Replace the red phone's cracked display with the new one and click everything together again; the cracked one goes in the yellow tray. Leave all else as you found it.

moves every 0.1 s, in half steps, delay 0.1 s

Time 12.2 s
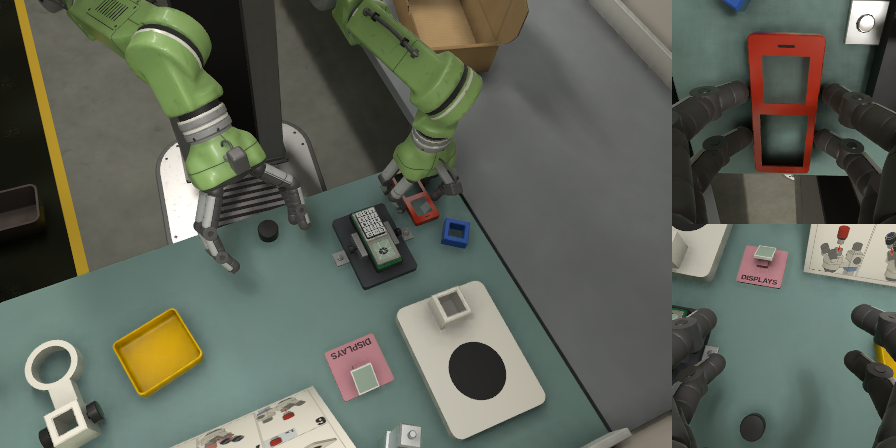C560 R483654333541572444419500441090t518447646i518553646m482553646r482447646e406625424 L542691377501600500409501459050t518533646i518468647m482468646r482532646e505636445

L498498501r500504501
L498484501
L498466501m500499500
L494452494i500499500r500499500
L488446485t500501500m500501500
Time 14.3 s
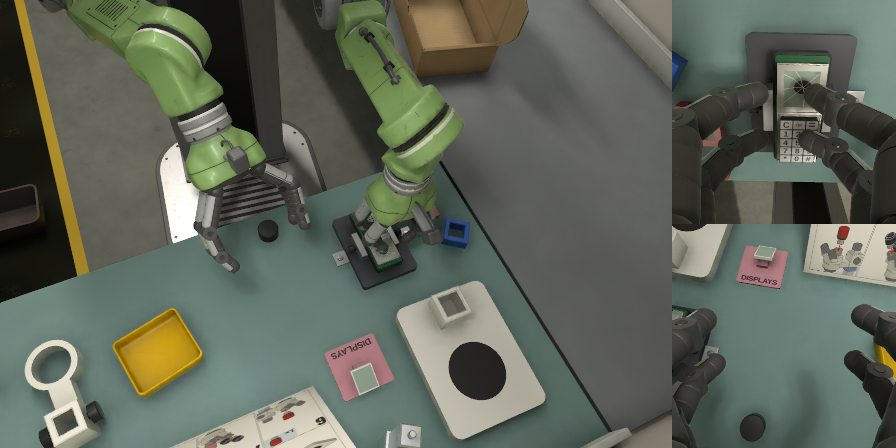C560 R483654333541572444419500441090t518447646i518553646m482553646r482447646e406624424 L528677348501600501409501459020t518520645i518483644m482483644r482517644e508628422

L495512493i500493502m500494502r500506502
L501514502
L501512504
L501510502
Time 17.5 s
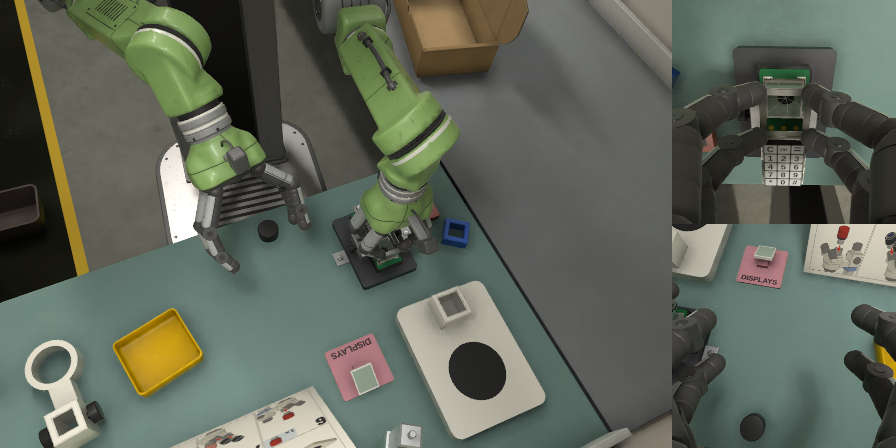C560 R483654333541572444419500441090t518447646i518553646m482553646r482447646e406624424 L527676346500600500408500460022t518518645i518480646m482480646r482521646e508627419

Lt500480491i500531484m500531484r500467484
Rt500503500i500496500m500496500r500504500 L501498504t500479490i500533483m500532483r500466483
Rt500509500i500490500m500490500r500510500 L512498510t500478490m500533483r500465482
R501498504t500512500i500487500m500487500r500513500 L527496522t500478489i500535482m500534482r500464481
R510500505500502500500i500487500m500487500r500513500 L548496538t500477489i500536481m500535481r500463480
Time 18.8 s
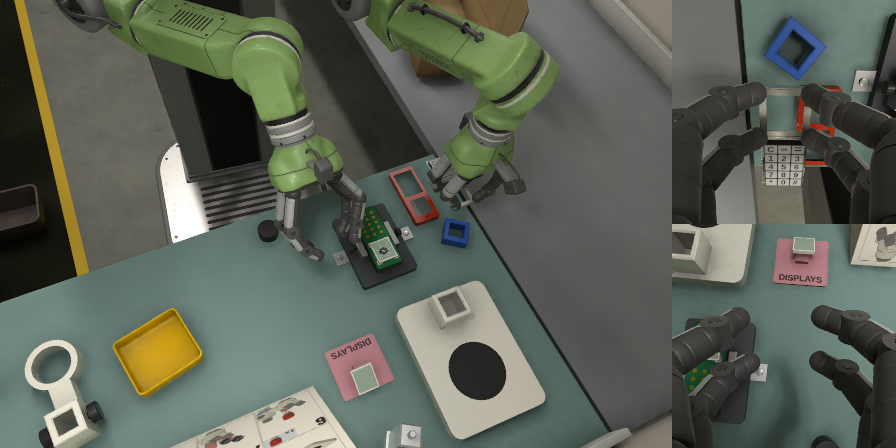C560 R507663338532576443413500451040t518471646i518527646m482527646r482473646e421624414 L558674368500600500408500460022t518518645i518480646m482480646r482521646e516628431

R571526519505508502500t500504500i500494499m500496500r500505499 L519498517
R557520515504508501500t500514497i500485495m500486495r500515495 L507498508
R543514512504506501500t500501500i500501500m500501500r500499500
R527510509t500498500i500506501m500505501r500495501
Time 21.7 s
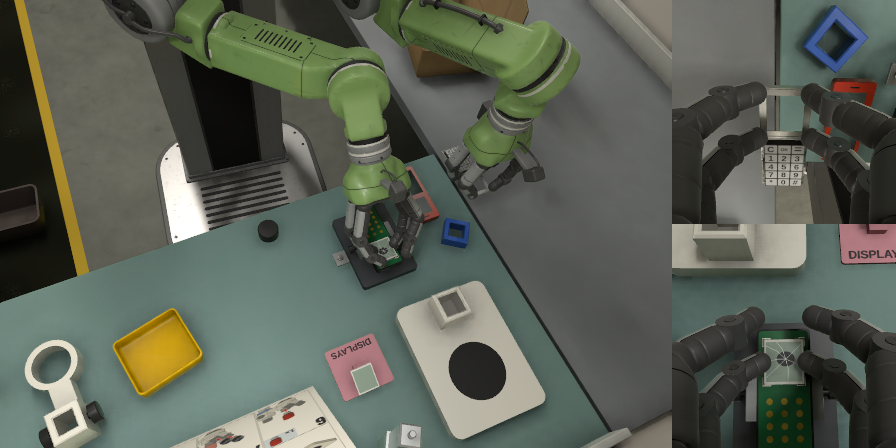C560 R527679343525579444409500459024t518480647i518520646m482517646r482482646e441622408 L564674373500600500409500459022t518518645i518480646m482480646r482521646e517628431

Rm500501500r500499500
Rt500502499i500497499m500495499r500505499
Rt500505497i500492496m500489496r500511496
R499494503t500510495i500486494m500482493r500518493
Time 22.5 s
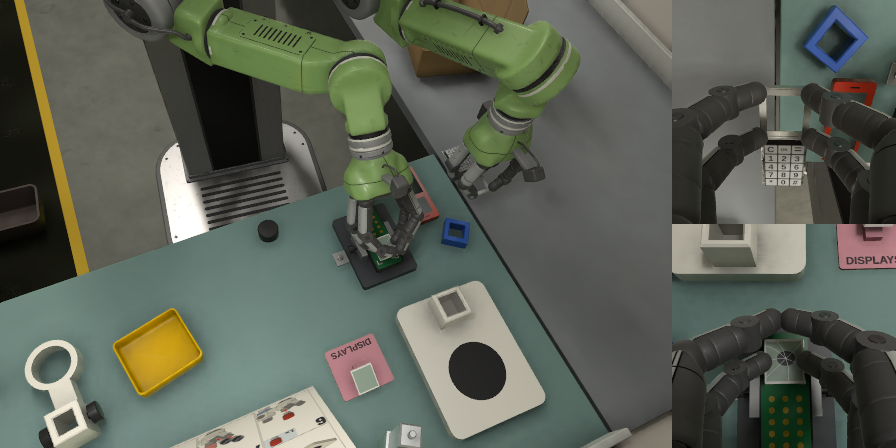C560 R528675343525579444409500459000t518492643i518505642m482517647r482483647e441621409 L564674373500600500409500459022t518518645i518480646m482480646r482521646e517628431

Rm500498499
hold
Rt500497501m500497499r500504499
hold
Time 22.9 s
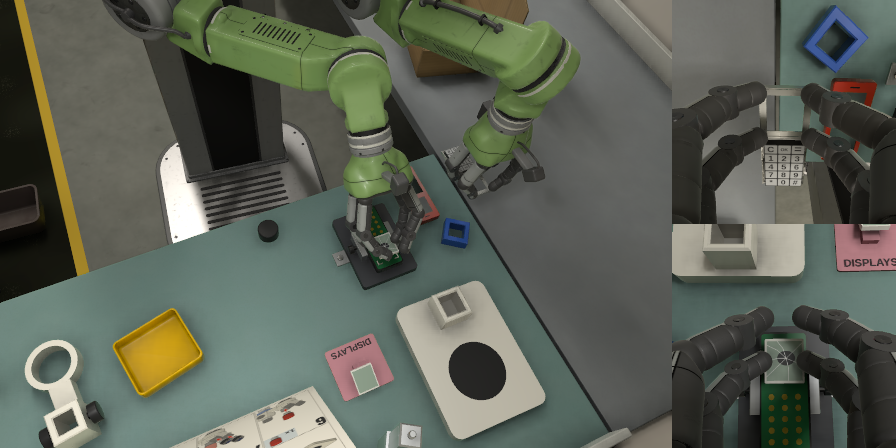C560 R527674343525579444409500459012t518486646i518514647m482517647r482483648e441621409 L564674373500600500409500459022t518518645i518480646m482480646r482521646e517628431

Rm500496499r500505498
R496492499
R489480498m500495498r500505498
R467474486500502500500r500505498
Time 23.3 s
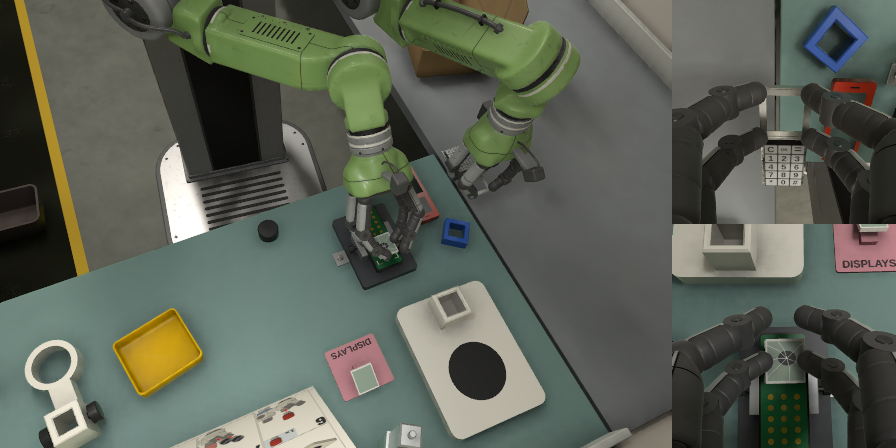C560 R527673343525579444409500459014t518485647i518515647m482517647r482483647e441621409 L564674373500600500409500459022t518518645i518480646m482480646r482521646e517628431

R437476472500506500500m500494498r500506498
R413480461500508500500
R402482459500508500500m500493498
R401484457500510500500r500507498
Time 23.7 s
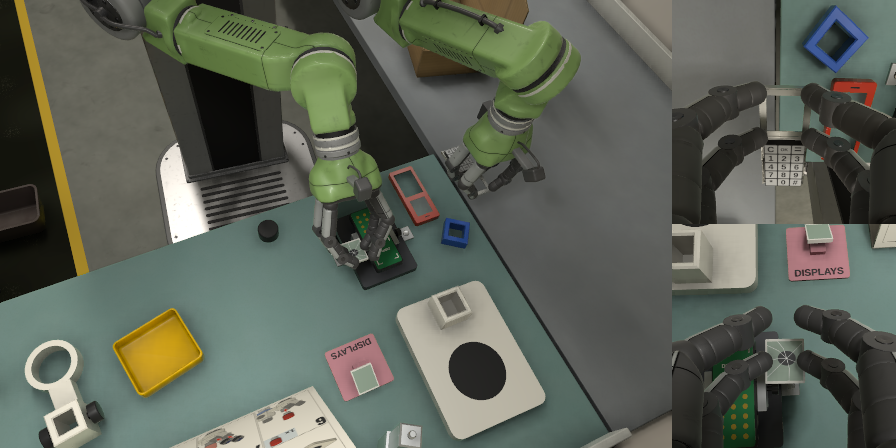C560 R512668336523579443407500463014t518485647i518515647m482517647r482483647e432622409 L564674373500600500409500459022t518518645i518480646m482480646r482521646e517628431

R401488455500510500500m500492497r500507497 L498498501
R401494455498510501500
R401498455498510501500r500508497 L498498501
R401502455500508500500m500491497
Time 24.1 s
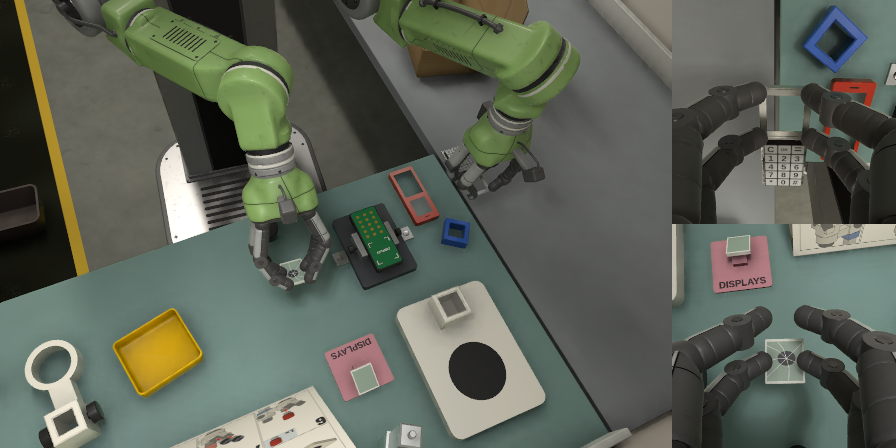C560 R491667326519579442405500469014t518485647i518515647m482517647r482483647e421623412 L564674372500600500409500459022t518518645i518480646m482480646r482521646e517628431

R399506456500508500500r500509497
R401510455498510501500
R401514457498510501500m500490497r500510497
R404518458498510501500m500490496
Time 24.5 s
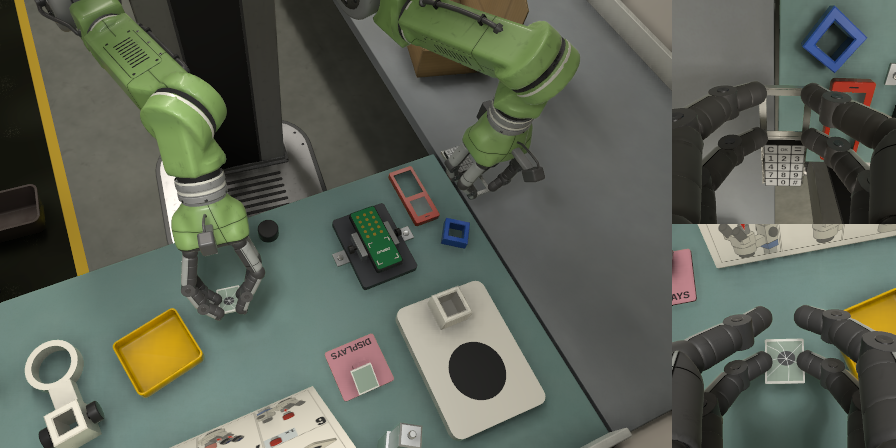C560 R469668316516579441403501475014t518485647i518515647m482517647r482483647e413625414 L564674372500600500409500459022t518518645i518480646m482480646r482521646e517628431

R409520461499508503500m500489496r500511496
R421520465501508502500
R434518471500506500500
R453512481498504501500m500488496r500512496
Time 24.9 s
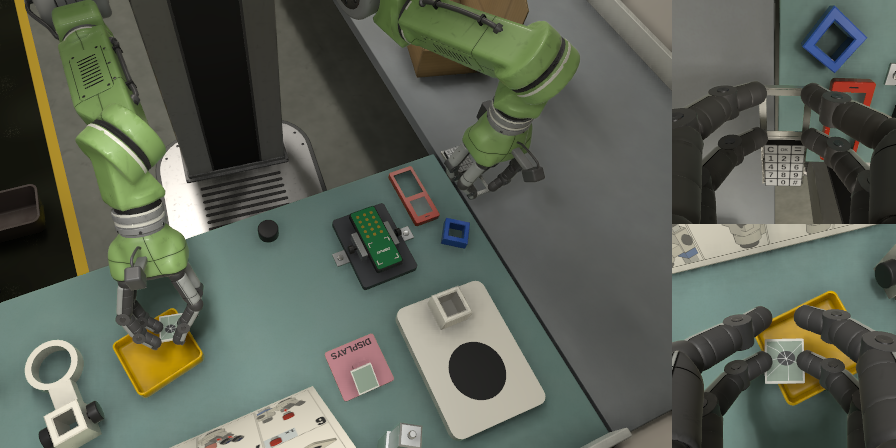C560 R450673307512579440402501481014t518485647i518515647m482517647r482483647e410626415 L564674372500600500409500459022t518518645i518480646m482480646r482521646e517628431

R471506489498504501500
R485502495m500488495r500513495
R493500498m500487495
hold
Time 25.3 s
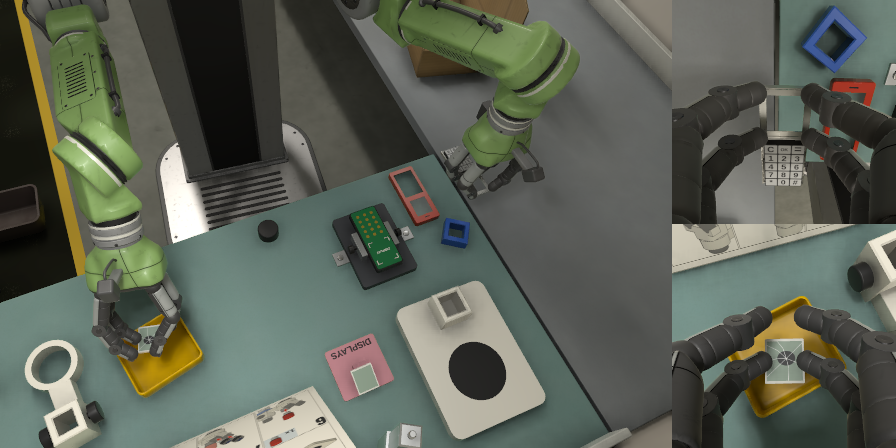C560 R444674304511579440401500483014t518485647i518515647m482517647r482483647e410626414 L564674372500600500409500459022t518518645i518480646m482480646r482521646e517628431

Rr500514495
Rm500486495
Rm500486494r500515494
hold
R501500502m500485494
Rr500516494
hold
Rm500484494r500517493
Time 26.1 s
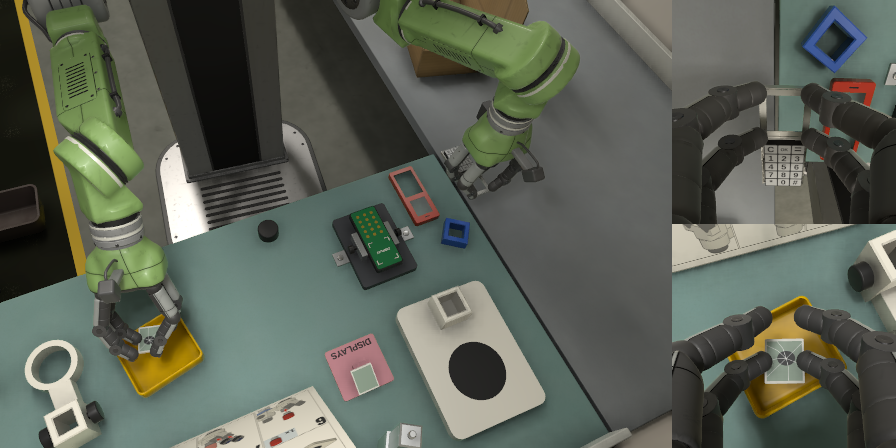C560 R444675304511579440401500483014t518485647i518515647m482517647r482483647e410626414 L564674372500600500409500459022t518518645i518480646m482480646r482521646e517628431

hold
R499500503m500484493
R501512497m500483493r500518493
R502526495r500518492
R502540495500498500500
R502548495m500482493r500519492
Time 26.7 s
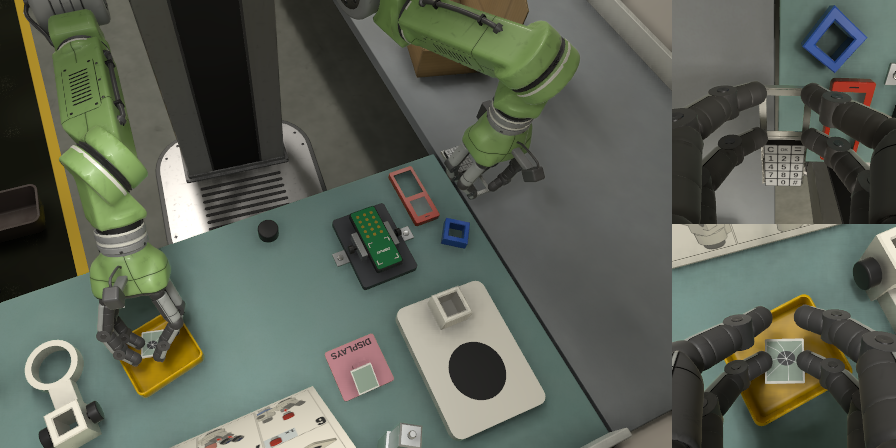C560 R445679303511579440402500483014t518485647i518515647m482517647r482483647e410627413 L564674372500600500409500459022t518518645i518480646m482480646r482521646e517628431

R501538497m500482492
R500522500500500500500
R499510503m500481492
Rr500520491
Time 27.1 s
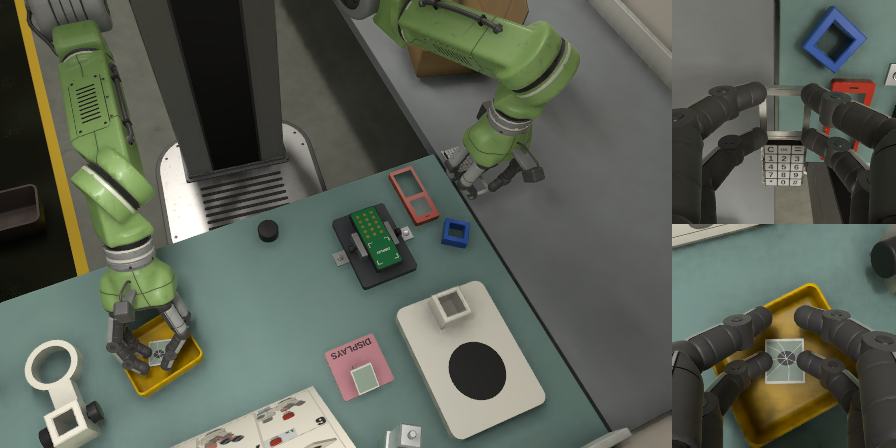C560 R445686303511579440402500482014t518485647i518515647m482517647r482483647e411629412 L564674372500600500409500459022t518518645i518480646m482480646r482521646e517628431

hold
Rm500480491r500521491
Rt500497500i500503500m500483492r500518491
Rt500492500i500509500m500489492r500512492
Rt500490500i500511500m500493493r500508493
Rt500492500m500494494r500506494
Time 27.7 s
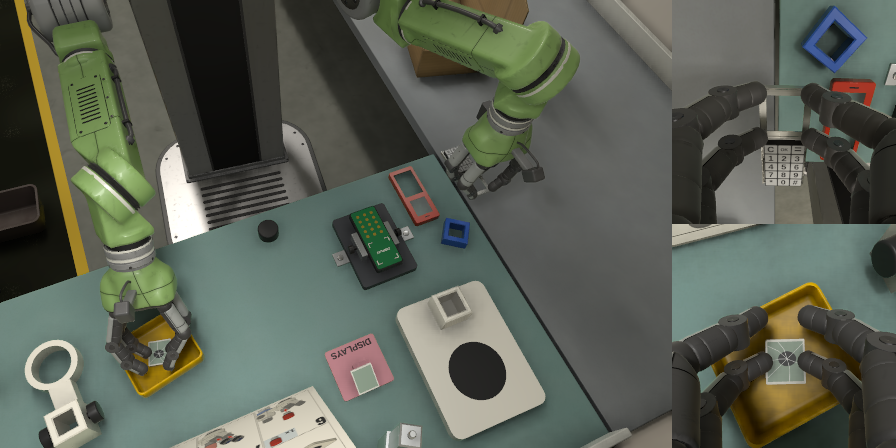C560 R445686303511579440402500482023t518480647i518519647m482518646r482483646e411629412 L564674372500600500409500459022t518518645i518480646m482480646r482521646e517628431

Rm500495496r500505496
Rm500496497r500503497
Rm500497499r500502499
Rm500499500r500500499
R499496503m500500501r500499501
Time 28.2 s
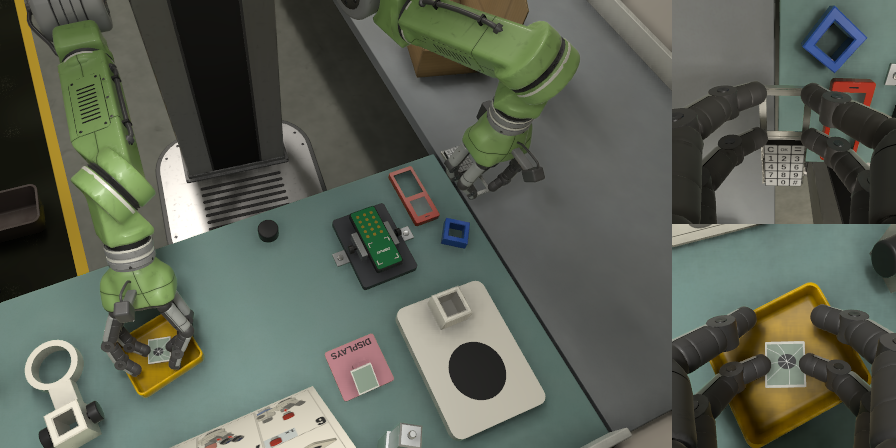C560 R445686303511579440402500482036t518474647i518526647m482519643r482482643e411629412 L564674372500600500409500459022t518518645i518480646m482480646r482521646e517628431

R499486503m500502501r500497502
R501470502m500504502r500495503
R513448500m500506503r500494503
R530434502500498500500m500506502r500495502
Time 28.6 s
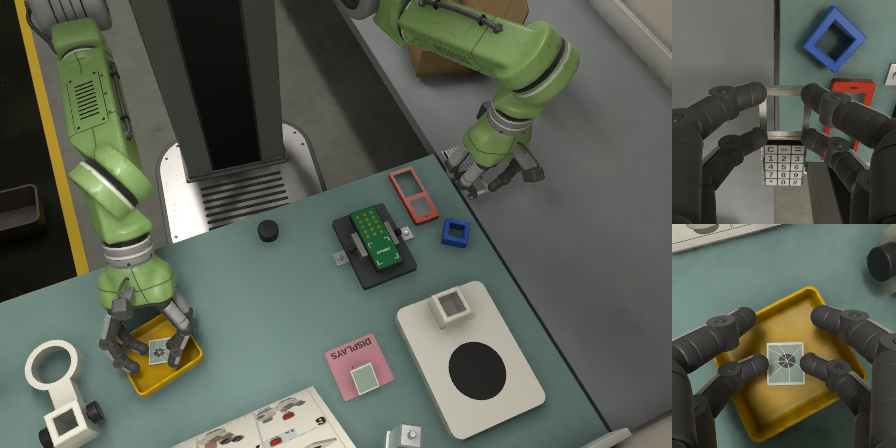C560 R446683303511579440402500482036t518474647i518526647m482520644r482479645e410628412 L564674372500600500409500459022t518518645i518480646m482480646r482521646e517628431

R560446501498494501500
R587468500497492499500
R599482498497490499500r500499500
R601486497497490499500
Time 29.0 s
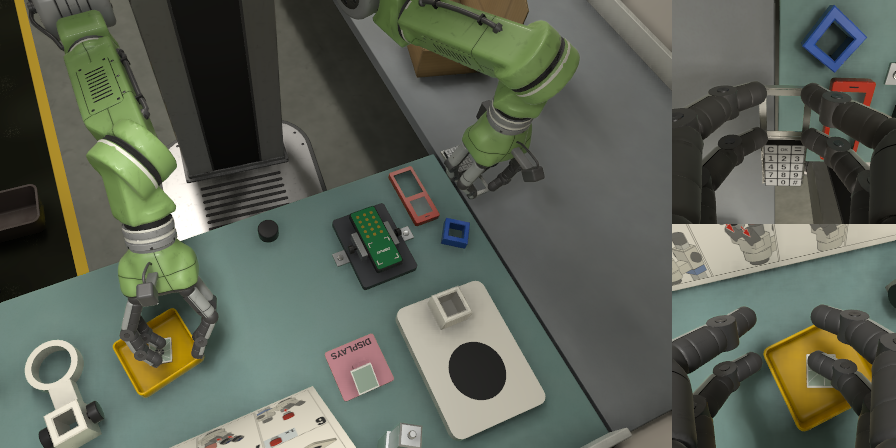C560 R458672303513578439402500479036t518474647i518526647m482526646r482475647e414625409 L564674373500600500409500459022t518518645i518480646m482480646r482521646e517628431

R600490500497490499500
R600492500497490497500
R599492496497490497500
R600492493497490499500
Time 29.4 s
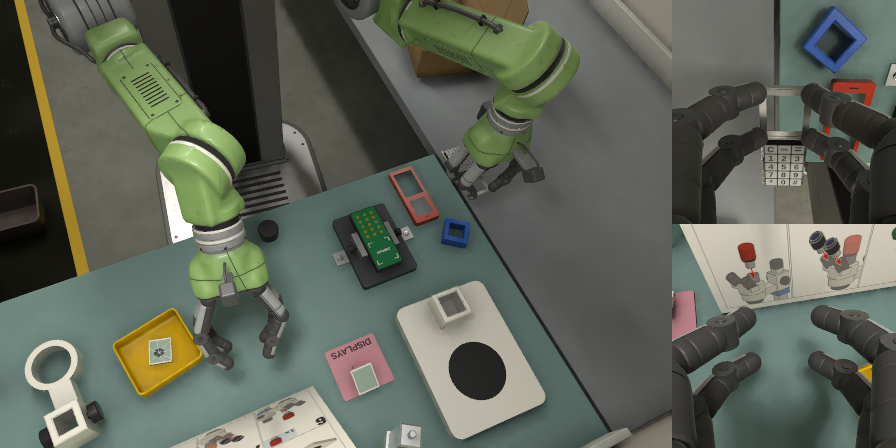C560 R481670302518577439404500472036t518474647i518526647m482526646r482474647e423623402 L564674372500600500409500459022t518518645i518480646m482480646r482521646e517628431

R602496493497490499500
R598500490497490497500
R591506486497490497500
R581510483497490499500
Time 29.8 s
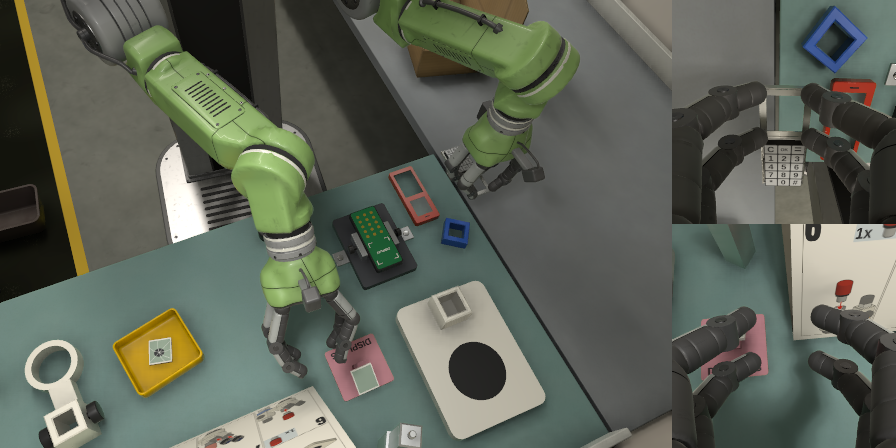C560 R504670300523576439406500465036t518474647i518526647m482526646r482474647e436619394 L564674372500600500409500459022t518518645i518480646m482480646r482521646e517628431

R561514480497492499500
R541516479
R524516483499496498500
R509510490
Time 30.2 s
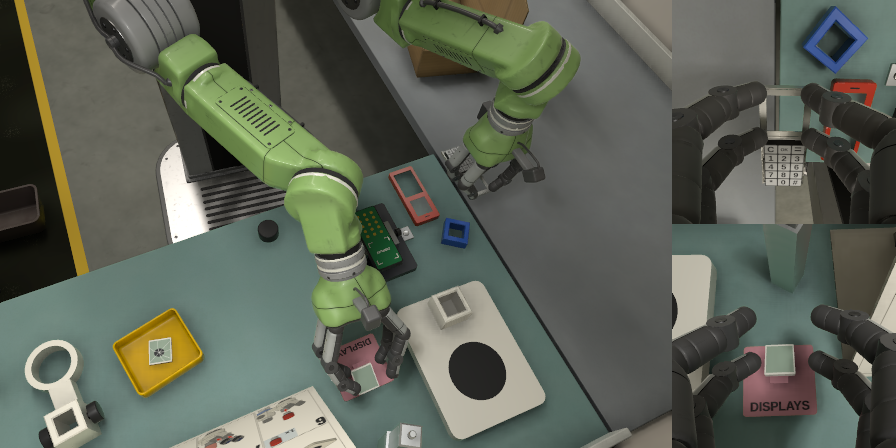C560 R519673295526575439408499460036t518474647i518526647m482526646r482474647e447613386 L564674372500600500409500459022t518518645i518480646m482480646r482521646e517628432

R501504496
hold
hold
hold
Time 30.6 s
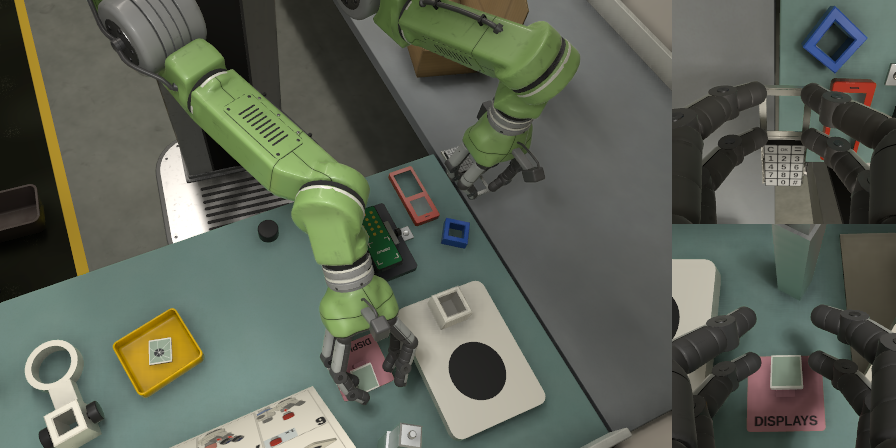C560 R521675294527575439409500459036t518474647i518526647m482526646r482474647e448612384 L564674372500600500409500459022t518518645i518480646m482480646r482521646e517628432

hold
hold
R496498499
hold
R496498501
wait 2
R498504501504500501500
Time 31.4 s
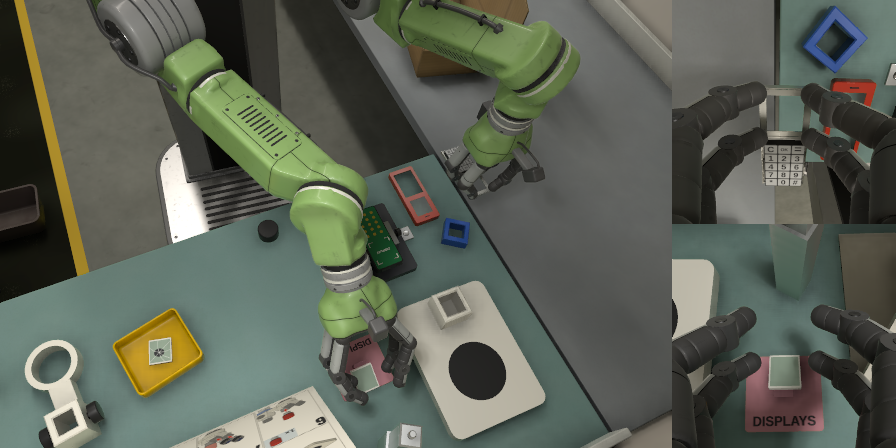C560 R521675294527575439409500459036t518474647i518526647m482526646r482474647e448612384 L564674372500600500409500459022t518518645i518480646m482480646r482521646e517628432

R498510501510500505500
R499518498518500508500
R499524498522500509500
R500528500522500509500
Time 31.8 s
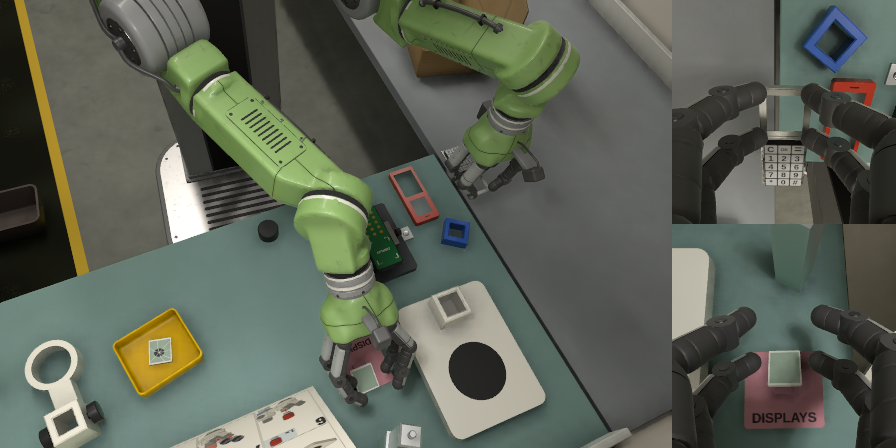C560 R521678293525580445409500459036t518474647i518526647m482526646r482474647e451608380 L564674372500600500409500459022t518518645i518480646m482480646r482521646e517628432

R498532501517500506500e532460460 Le501498497
R496524501
R495516504503500501500
R495506504
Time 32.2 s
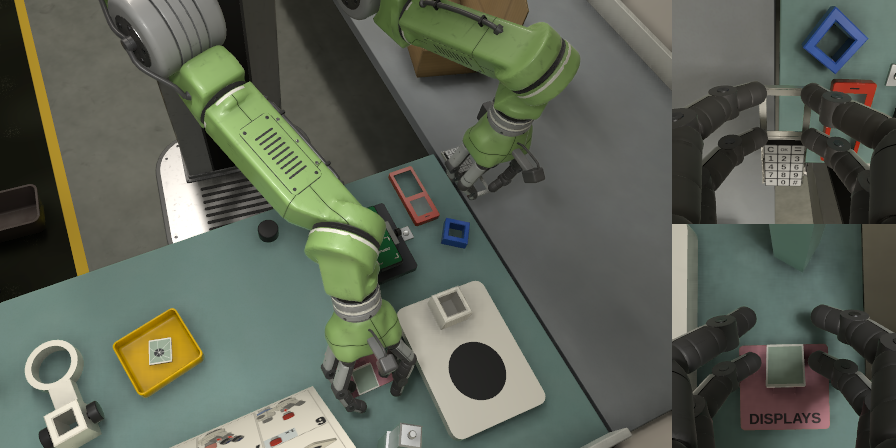C560 R521685293520587455409500459036t518474647i518526647m482526646r482474647e457601372 L564674372500600500409500459022t518518645i518480646m482480646r482521646e517628432

hold
hold
hold
hold
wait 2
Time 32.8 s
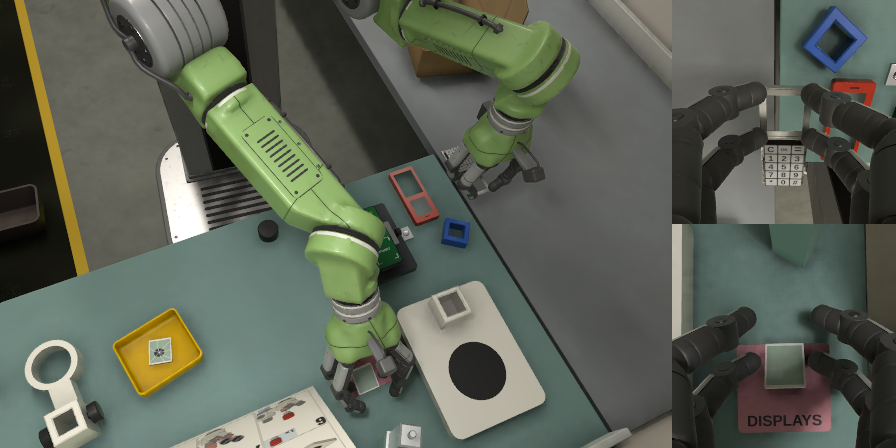C560 R521686293520587455409500459036t518474647i518526647m482526646r482474647e458600372 L564674372500600500409500459022t518518645i518480646m482480646r482521646e517628432

R495496504
hold
hold
hold
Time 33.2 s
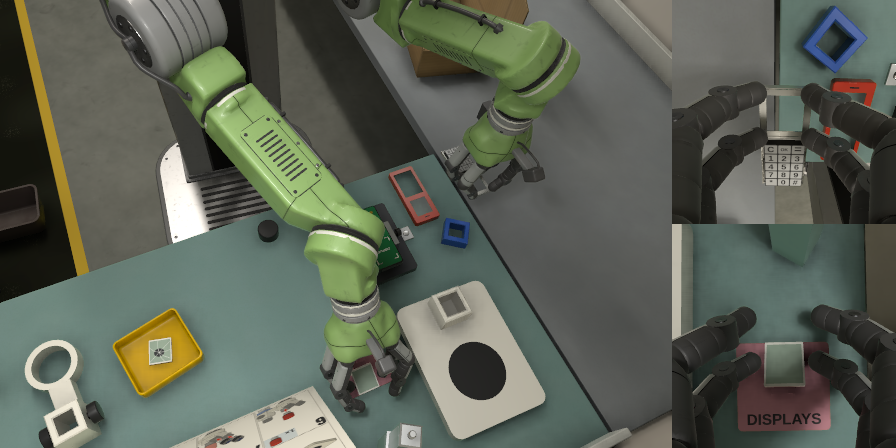C560 R521686294520587455409500459036t518474647i518526647m482526646r482474647e458601372 L564674372500600500409500459022t518518645i518480646m482480646r482521646e517628432

Rt500503500i500497500m500498500r500503500
Rt500509500i500491500m500492500r500508500
Rt500502500i500497500m500498500r500502500
Rt500505498i500491497m500492498r500508498
Rt500503500i500496500m500497500r500503500
Ri500495500m500496500r500504500
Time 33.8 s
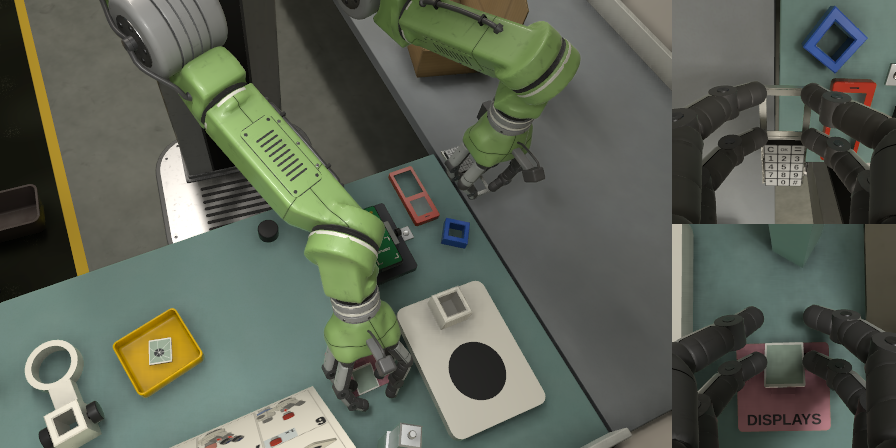C560 R521686293520587455409500459025t518479646i518520646m482521646r482479646e458601372 L564674372500600500409500459022t518518645i518480646m482480646r482521646e517628432

Rt500503501m500498501r500503501
Rt500501500i500500501m500499500r500501500
R497498503t500505498i500493498m500494498r500507498
Rt500509497i500487495m500487496r500513495
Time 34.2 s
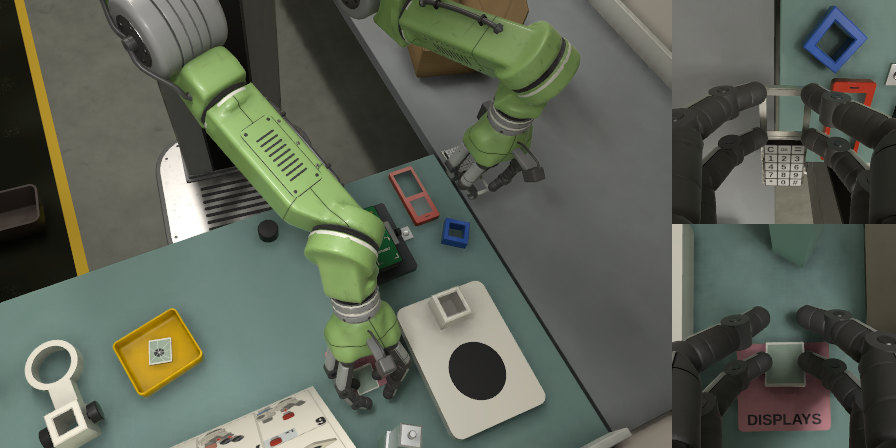C560 R521686293520587455409500459017t518484646i518516647m482518646r482483647e458601372 L564674372500600500409500459022t518518645i518480646m482480646r482521646e517628432

R497496503t500511496i500483493m500483494r500517494
R497488503i500488495r500517493
R497478503t500494503i500509504m500497500r500502500e494506506
R497476503e492508507
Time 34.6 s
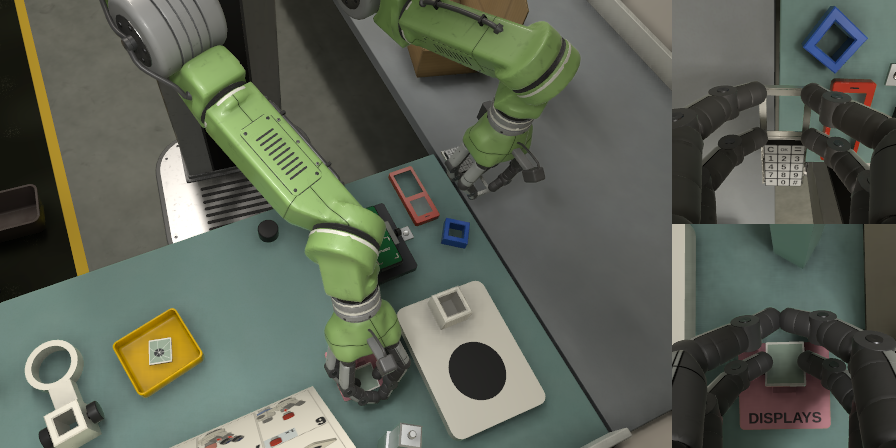C560 R521685294520587455409500459000t518492644i518504642m482518647r482483647e457601372 L564674372500600500409500459022t518518645i518480646m482480646r482521646e517628432

R495480504m500496500r500503500e495506504
hold
R496496501m500496499
Rm500496499r500504499
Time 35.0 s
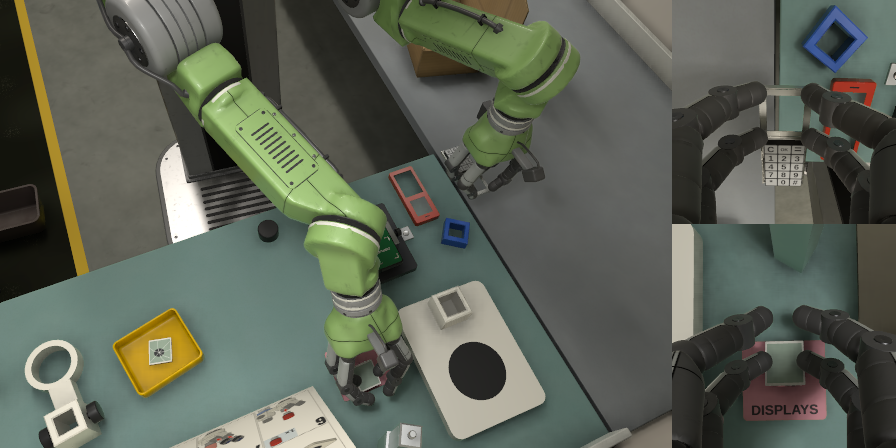C560 R521682294520587455409500459013t518485647i518514647m482517648r482483647e456602374 L564674373500600500409500459022t518518645i518480646m482480646r482521646e517627432

Rm500495499r500505499
Rm500495498r500505498
hold
R497490503m500494498r500506498
R497478503m500494498
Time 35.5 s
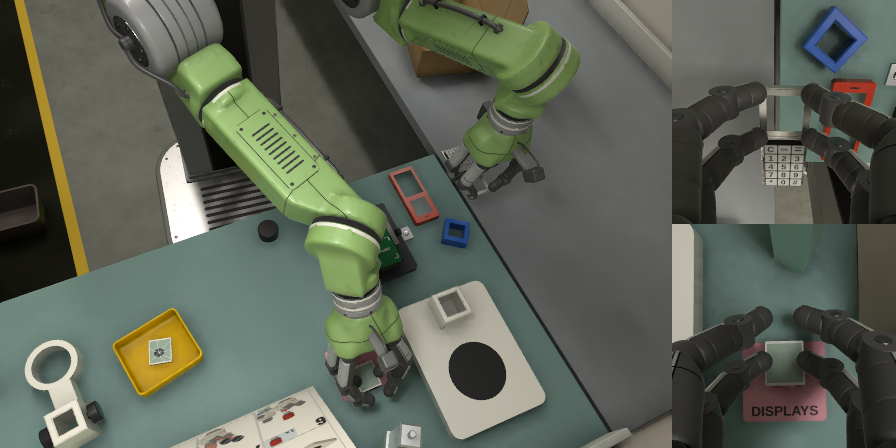C560 R521682294520587455409500459013t518485647i518514647m482517648r482483647e456602374 L564674372500600500409500459022t518518645i518480646m482480646r482521646e517627432

R498462513r500507498
R501448532495500498500m500493497
R503452556492500496500r500507497
R507470585490500495500r500508497
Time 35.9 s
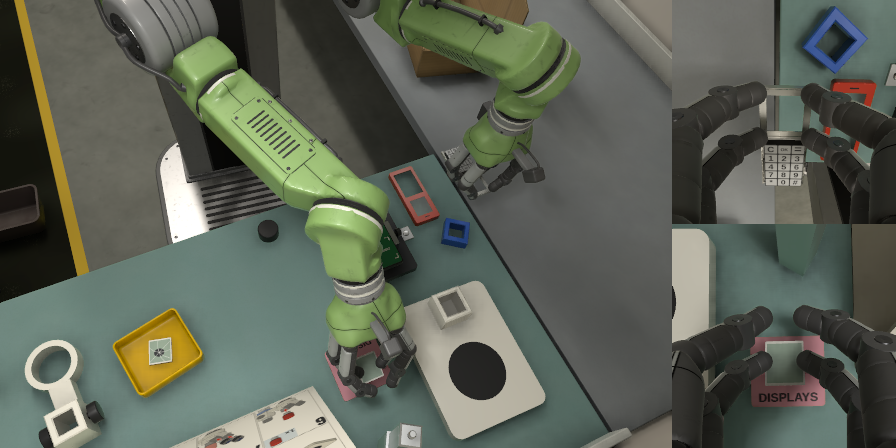C560 R521674297521586454409500459013t518485647i518514647m482517647r482483647e453605378 L564674372500600500409500459022t518518645i518480646m482480646r482521646e517627432

R510486598488502496500m500492497
R513494600487502494500r500509497
R513498600487500494500m500491497
R512504602487500494500
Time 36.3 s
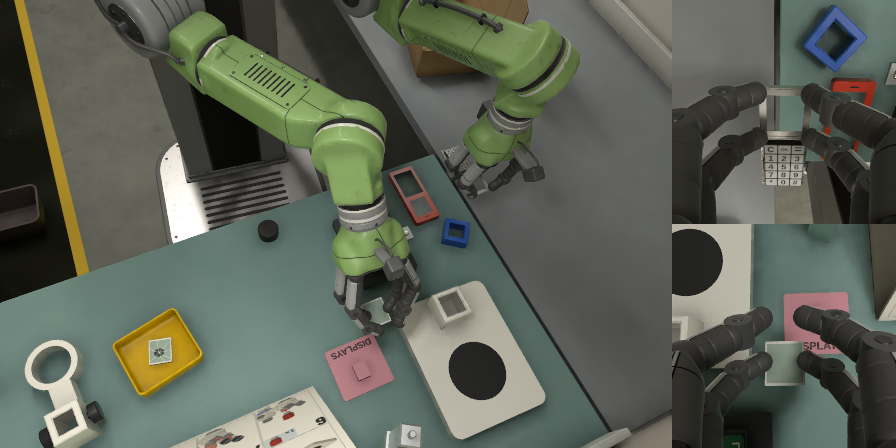C560 R524669316524581447408500460013t518485647i518514647m482517647r482483647e446615395 L564674373500600500409500459022t518518645i518480646m482480646r482521646e517627432

R512508596488500496500m500490496r500510496
R511510590488500496500
R509514571490500495500
R505524549m500489496r500511496
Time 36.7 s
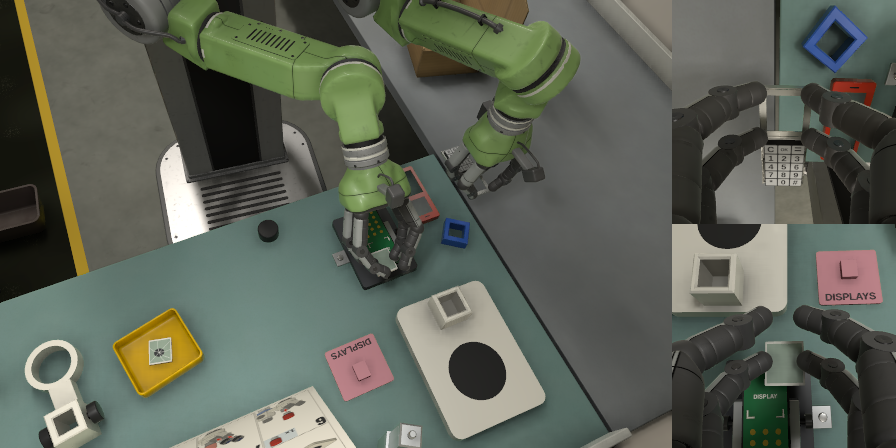C560 R526671337527575439409500460013t518485647i518514647m482517647r482483647e440621408 L564674372500600500409500459022t518518645i518480646m482480646r482521646e517627432

R501526527497500499500
R500522511
R499512503m500488496r500512496
R498504501m500488495r500512495
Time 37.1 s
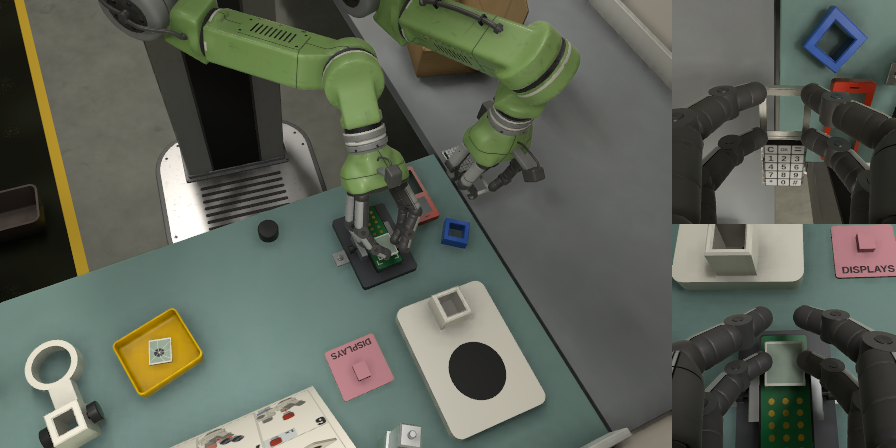C560 R527676344528572437408500460013t518485647i518514647m482517647r482483647e438624411 L564674372500600500409500459022t518518645i518480646m482480646r482521646e517627431

Rr500513495
Rm500487495
hold
Rm500486495r500514495
Rr500514494
Rr500515494
Rm500485494
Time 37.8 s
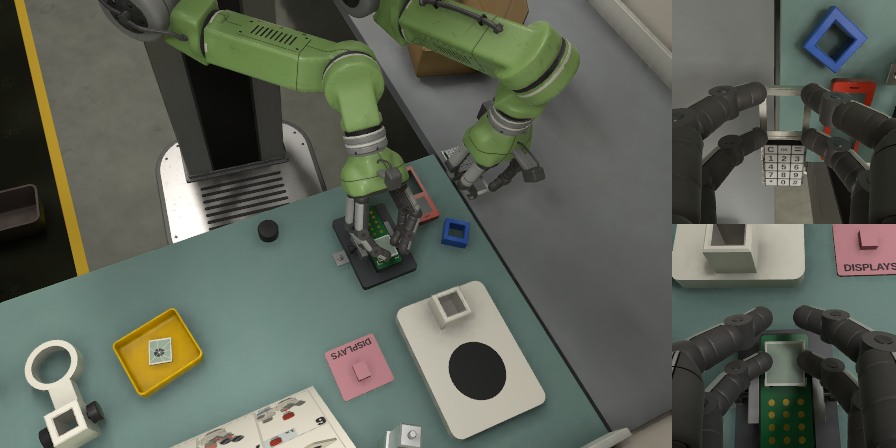C560 R527677344528573437409500460013t518485647i518514647m482517647r482483647e438624411 L564674372500600500409500459022t518518645i518480646m482480646r482521646e517627432

R498500501r500515494
Rm500484494
Rr500516494
hold
Rm500483493r500517493
hold
R498502501m500482493
R498506501
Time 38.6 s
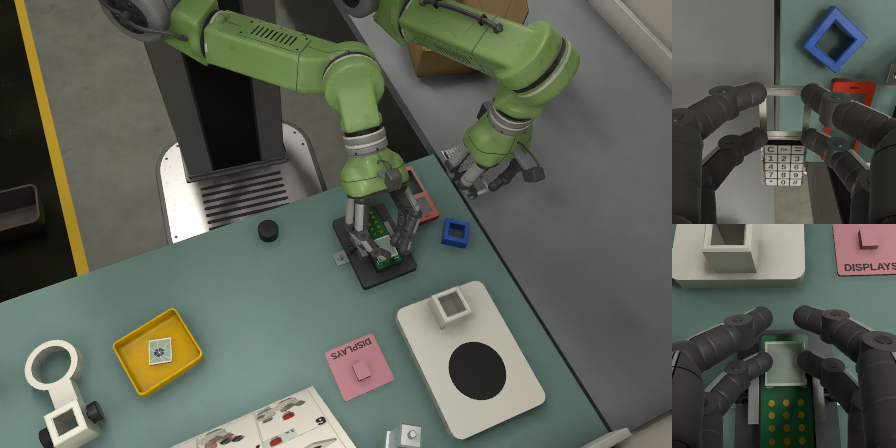C560 R527677344528573437409500460013t518485647i518514647m482517647r482483647e438624411 L564674372500600500409500459022t518518645i518480646m482480646r482521646e517627432

R498506501499498498500r500518493
R499504503m500481493
R497502503500500500500m500481492r500518492
R498502501r500519492
